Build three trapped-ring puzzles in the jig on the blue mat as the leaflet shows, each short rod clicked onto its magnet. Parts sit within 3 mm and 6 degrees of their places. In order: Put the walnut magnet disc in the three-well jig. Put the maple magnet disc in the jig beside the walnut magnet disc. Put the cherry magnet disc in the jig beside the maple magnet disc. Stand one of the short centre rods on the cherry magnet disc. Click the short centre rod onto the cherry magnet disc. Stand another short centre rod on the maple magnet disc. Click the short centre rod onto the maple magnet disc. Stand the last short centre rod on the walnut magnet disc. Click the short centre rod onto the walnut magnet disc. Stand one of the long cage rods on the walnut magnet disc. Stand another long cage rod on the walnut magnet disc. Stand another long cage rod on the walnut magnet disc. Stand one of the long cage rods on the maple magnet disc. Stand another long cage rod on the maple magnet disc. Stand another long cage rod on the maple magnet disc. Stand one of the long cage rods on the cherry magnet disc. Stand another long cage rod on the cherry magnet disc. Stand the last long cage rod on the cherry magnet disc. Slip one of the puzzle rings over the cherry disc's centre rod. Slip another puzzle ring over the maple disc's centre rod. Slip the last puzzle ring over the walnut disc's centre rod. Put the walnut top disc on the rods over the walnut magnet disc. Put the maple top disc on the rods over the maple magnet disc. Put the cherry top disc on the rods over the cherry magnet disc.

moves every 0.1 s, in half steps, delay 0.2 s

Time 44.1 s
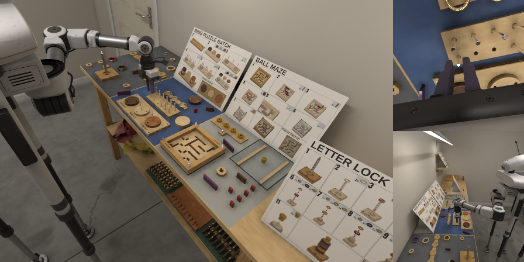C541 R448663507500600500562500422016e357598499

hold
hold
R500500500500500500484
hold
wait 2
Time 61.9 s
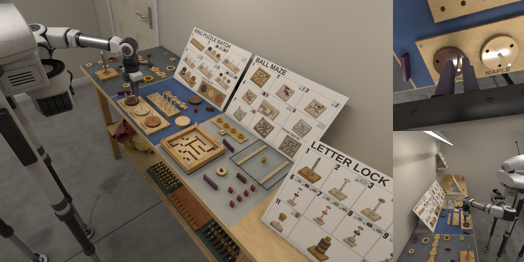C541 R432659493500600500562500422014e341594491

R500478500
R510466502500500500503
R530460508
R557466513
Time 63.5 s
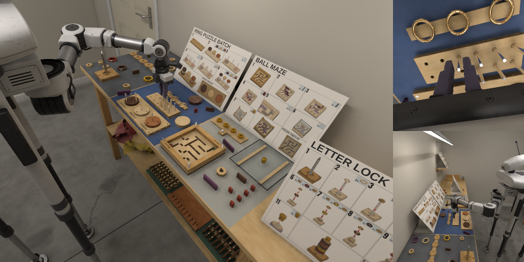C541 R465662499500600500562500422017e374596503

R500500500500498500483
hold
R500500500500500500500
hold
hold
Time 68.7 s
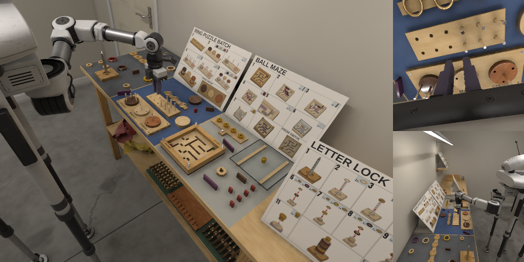C541 R461653488500600501563501422017e369589500

R504542498
R500522500
hold
hold
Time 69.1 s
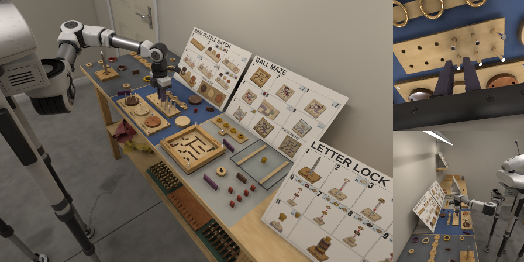C541 R464662487500600500563500422017e374593502

hold
R500500500500500500483
hold
hold
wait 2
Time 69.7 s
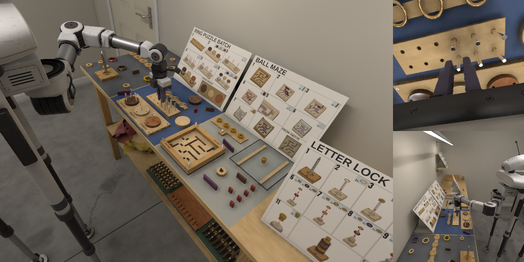C541 R463662487500600500563500422017e374594502

hold
R500496500
R500484500
R498464501
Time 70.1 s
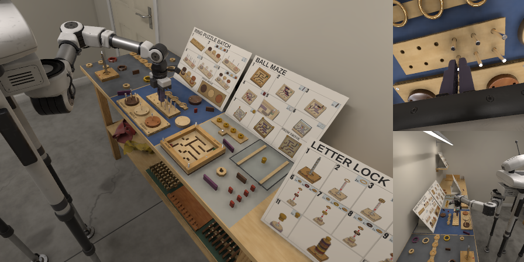C541 R463662487500600500563500422005e374594502

R492434497
R481416489
R452430470
R425458454
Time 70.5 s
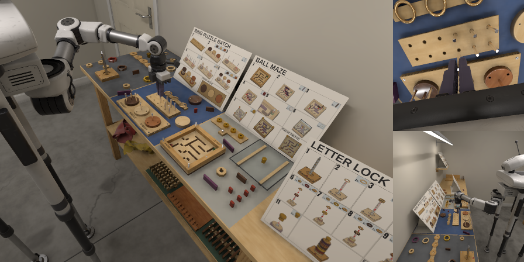C541 R462652487501600501563500422005e373590501

R407482445e415482470
R406500443
R425522454
R447542468
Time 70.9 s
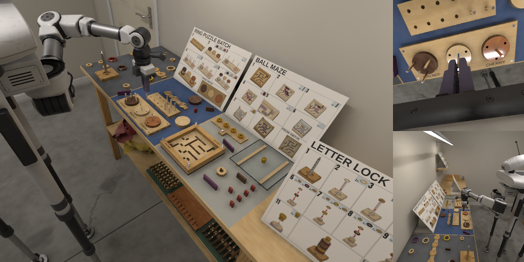C541 R446644477501600501563500422005e359584496

R473550484
R491544495
R501526497
hold
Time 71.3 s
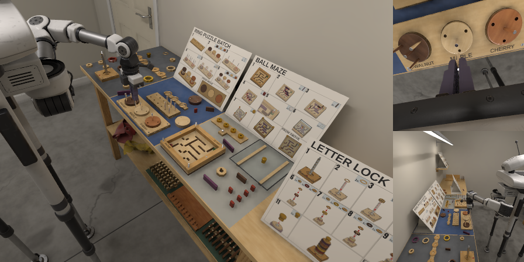C541 R436653471500600500563500422005e348588493

hold
hold
R500502500
R500508500
R500512500
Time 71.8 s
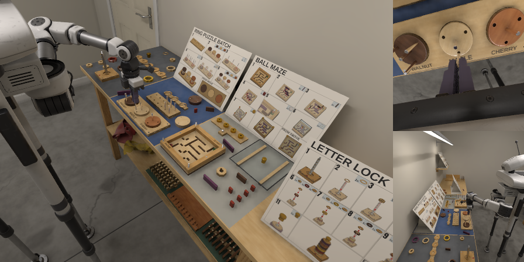C541 R437654471500600500563500422005e349588493

R500512500
R502510499
R502510499
R500512500
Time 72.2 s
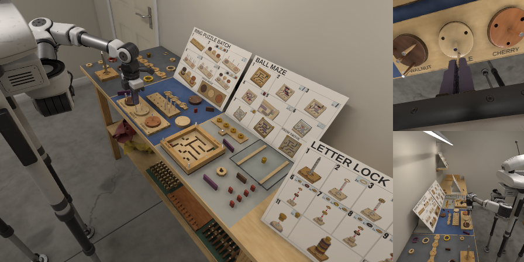C541 R437656471500600500563500422005e349589494

R500514500
R500514500
hold
hold
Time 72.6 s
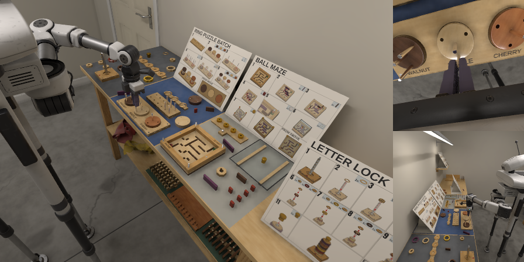C541 R437659471500600500563500422005e349590494

R500502500501500502510
R500502500501500502509
hold
hold
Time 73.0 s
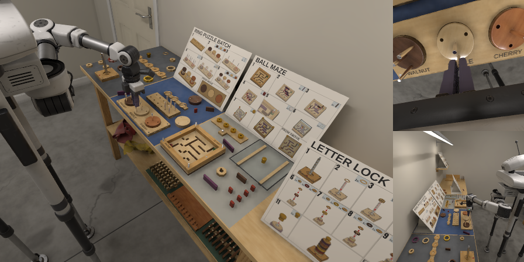C541 R437659471500600501563501422005e350590494

R500498500
R500484500
R503470501
R521462508
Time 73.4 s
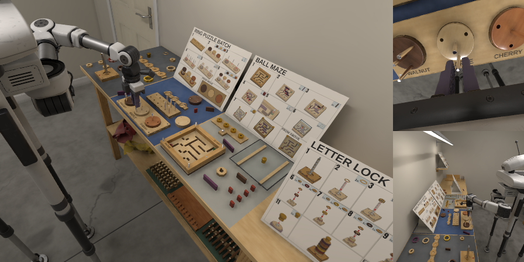C541 R437659471500600501563501422014e350590495

R544462514500500500503
R573476523
R596492530
R606502532
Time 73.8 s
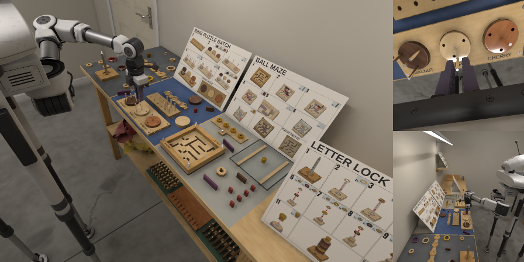C541 R443651473500600501563501422014e354587495

R601508531
R575528522
R544548514
R520552506
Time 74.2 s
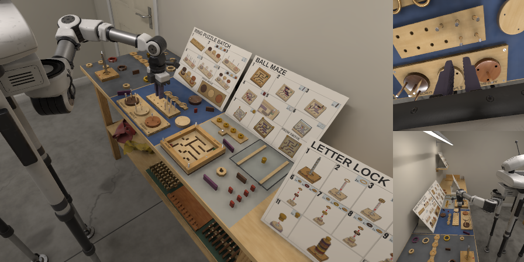C541 R465652479499600501563501422017e375587500

R507544501
R500524500
R498508501
hold
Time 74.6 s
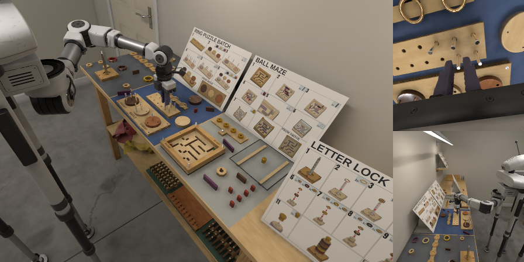C541 R469662480499600501563501422017e381592502

R500500500
R500500500500500500483
hold
hold
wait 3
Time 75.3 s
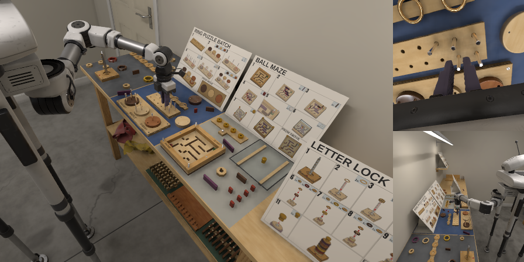C541 R469662480500600501563501422017e381593502

R500498500
R500484500
R497470499e493478494
R479460492
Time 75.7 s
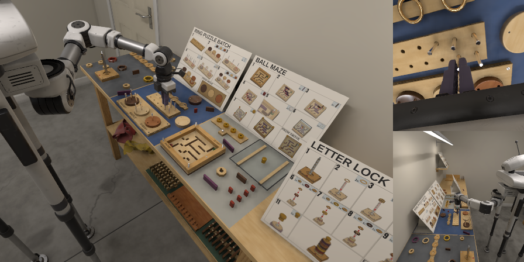C541 R469662480500600501563501422005e381593502

R455462484
R427476473
R413492466
R426500471
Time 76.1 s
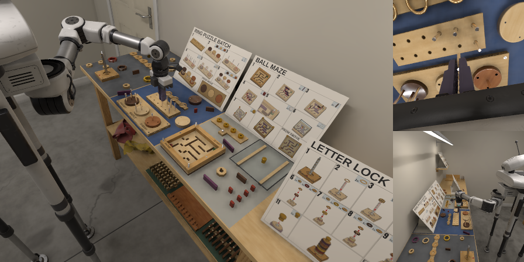C541 R464655479500600501563501422005e376588501

R448502480498502501500
R475502490
R492502497500500500500
hold
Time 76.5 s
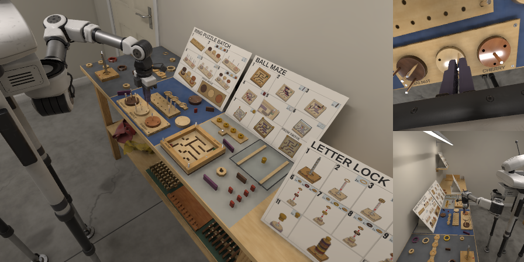C541 R449654473500600501562501422005e361587498

hold
hold
R500504500
R500510500
R500512500
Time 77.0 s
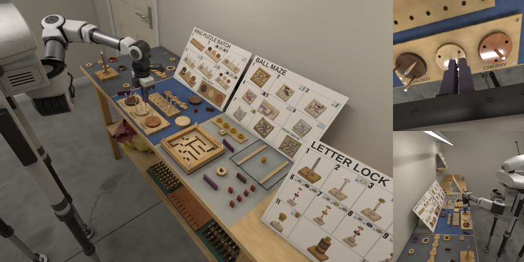C541 R447654473500600501562501422005e360587497

R500512500
R500510500
R500510500
R500512500
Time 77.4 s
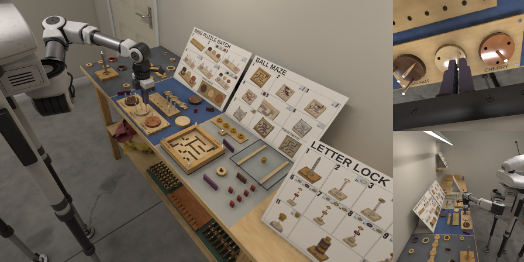C541 R447656473500600501562501422005e360588498

R500514500
R500510500
R500504500
hold
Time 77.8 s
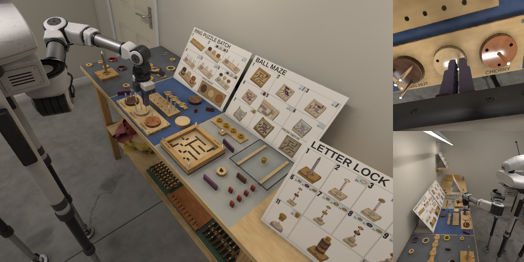C541 R448659473500600501562501422005e361589498

hold
R500502500500500500510
R500502500500500500509
hold
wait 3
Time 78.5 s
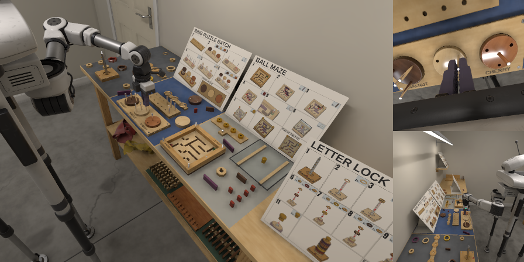C541 R447659473500600501562501422012e361589498

R500492500
R500478500
R507466501
R523460502500500500503
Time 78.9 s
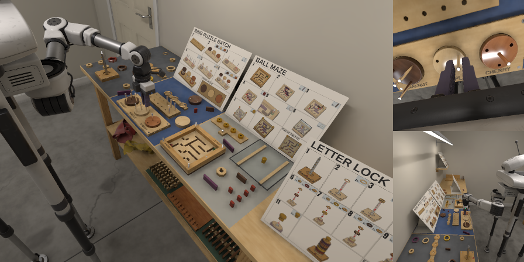C541 R448659473500600501562501422014e361589498

R546466503
R571484504
R588498504
R591508505
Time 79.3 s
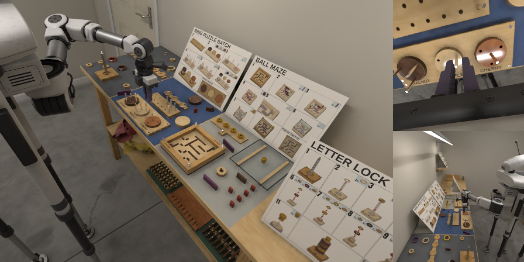C541 R453651473500600501562501422014e365586498

R577518503
R549536501
R525548501
R510548502
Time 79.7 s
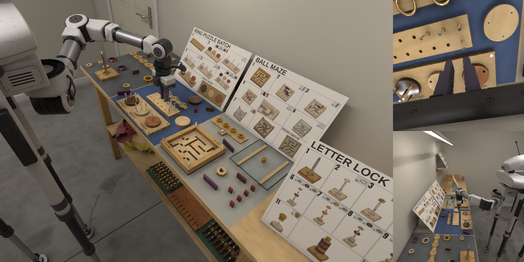C541 R471652474500600501562501422017e384587501

R503536501
hold
R499504498
hold
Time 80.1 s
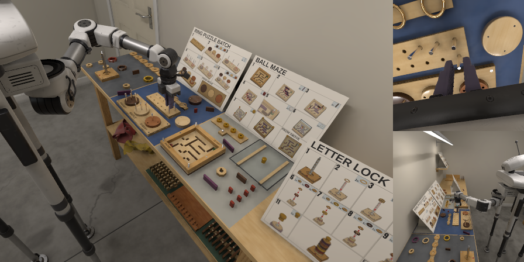C541 R474662474500600501562501422017e388591502

hold
R498500501500498500483
hold
R500500500
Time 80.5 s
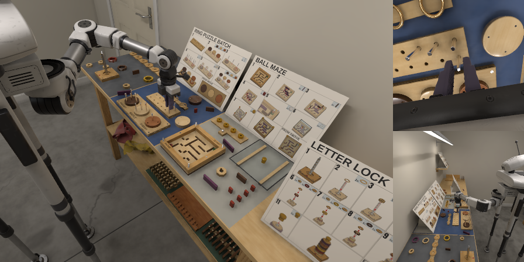C541 R474662474500600501562501422017e388592502

hold
hold
hold
hold
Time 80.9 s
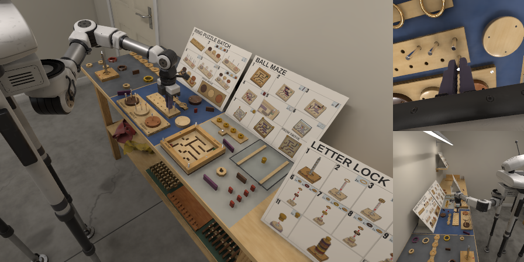C541 R474662474500600501563501422005e388592502

hold
R500492500
R500478500
R495464503
R480454505
R458460509
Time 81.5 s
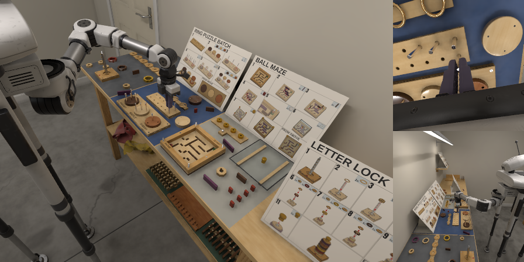C541 R474660474500600501563501422005e388591502

R434478514e425482491
R417494517
R410500521
R414500519
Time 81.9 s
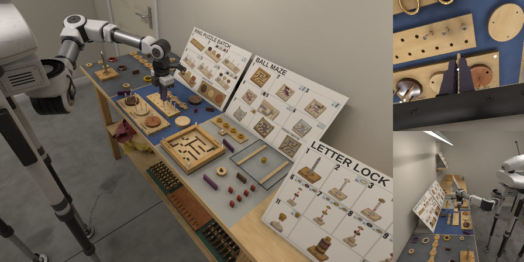C541 R465653476501600501563501422005e378586500

R420500518
R435502513
R456508510
R476510505
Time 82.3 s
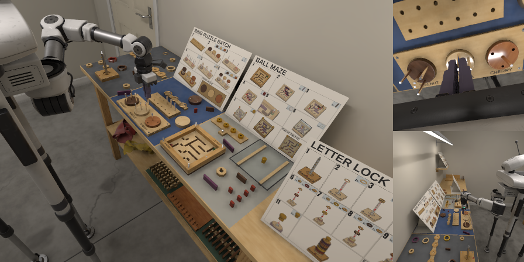C541 R447653480501600501563500422005e357587497

hold
hold
hold
R500502500498500501500
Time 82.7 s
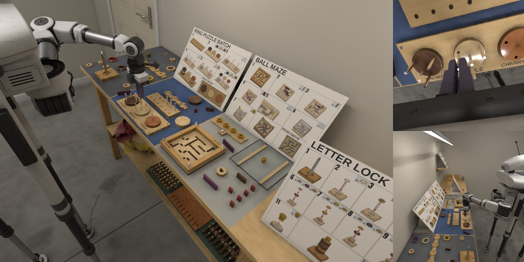C541 R441654481500600501563501422005e351588494

R498506501
R499510503499500503500
R499512503499500503500
R500512500
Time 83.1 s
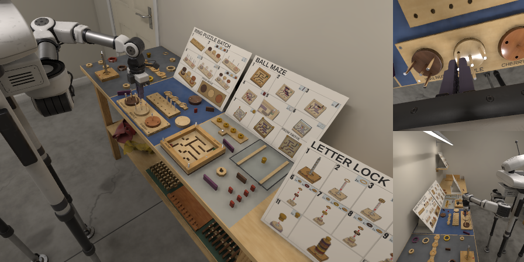C541 R440655482500600500563500422005e351589495

R499512498
R500512500
R500512500
R500512500
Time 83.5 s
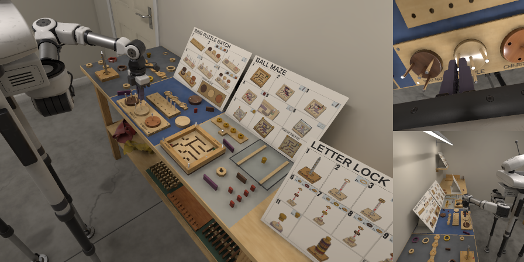C541 R441657482499600500563501422005e352590495

R500506500
hold
hold
R500502500500500500510
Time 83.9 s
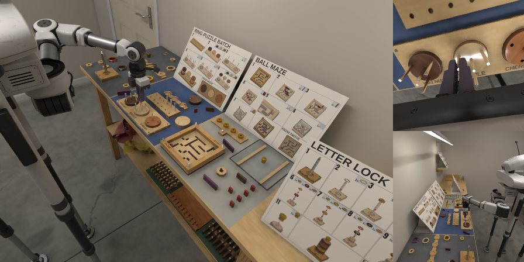C541 R440659482499600500563501422005e352591496

R500502500500500500509
hold
hold
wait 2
R500490500
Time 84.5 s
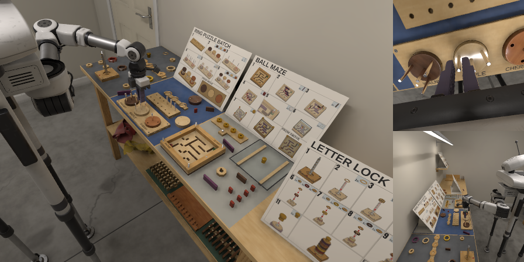C541 R440659482499600500563501422014e352591496

R500476500
R511464504500500500503
R528460511
R554468521
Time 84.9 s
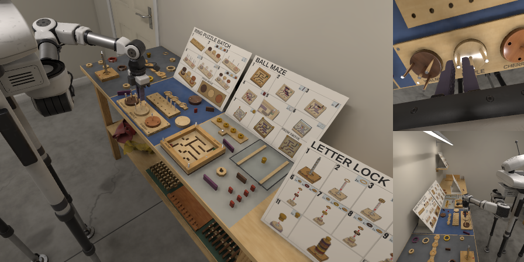C541 R441656482499600500563501422014e352590495

R581486530
R595500537499502498500
R600506537501502497500
R584518531
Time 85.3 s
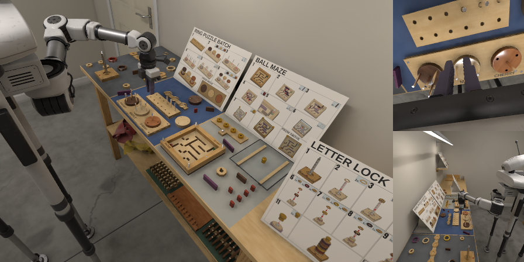C541 R454651487499600500563501422017e362587498

R554540521
R528552511
R509550505
R503534501
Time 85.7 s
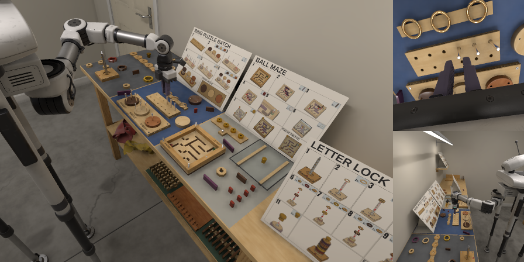C541 R469657492499600500562500422017e379591502

R500516500
hold
hold
hold
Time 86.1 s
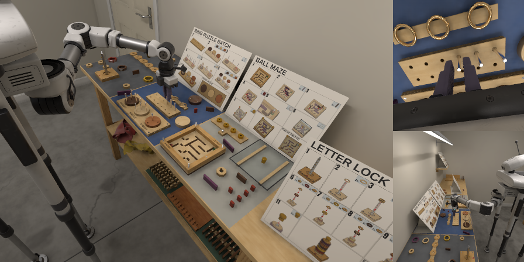C541 R470662492500600500562500421017e380595503

R500498500500500500483
hold
R500500500
hold
hold
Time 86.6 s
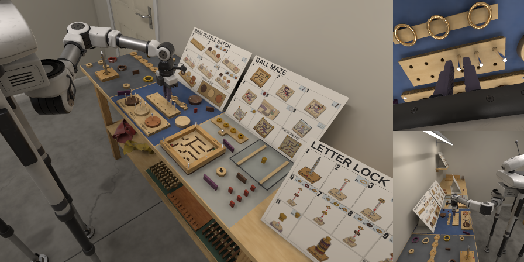C541 R470662492500600500562500422017e380594503

hold
R500492500
R500478500
R499456498
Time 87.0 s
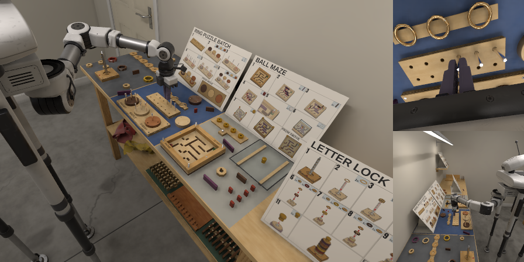C541 R470662492500600500562500422005e380594503

R497432495
R490426478e485456487
R479438452
R472460431500500500500
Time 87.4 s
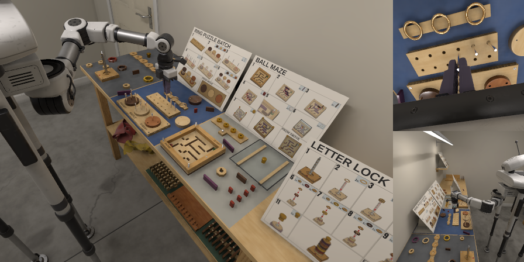C541 R470651491500600500562500422005e379590502

R466482419
R462496412e482502500
R461500410500500500500e489520505
R461502410e495512503
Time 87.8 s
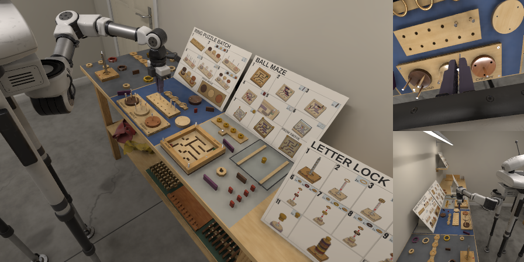C541 R463644476500600501562501422005e375583499

R462502412
R468510424
R478530444
R486546467
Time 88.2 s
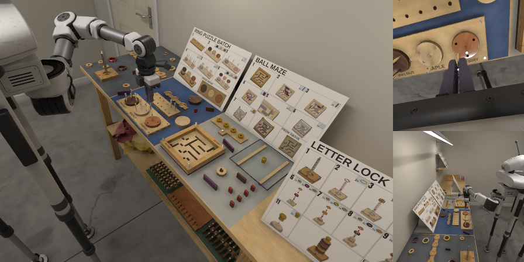C541 R454645456500600501562501422005e374584499

R496548487
R500536496
R500516500
hold
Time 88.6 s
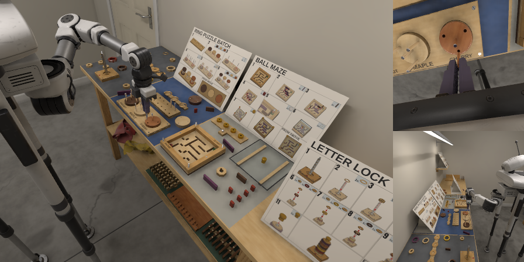C541 R452653451500600500562500422005e375586500

hold
R500500500
R500504500
R500508500
R500510500
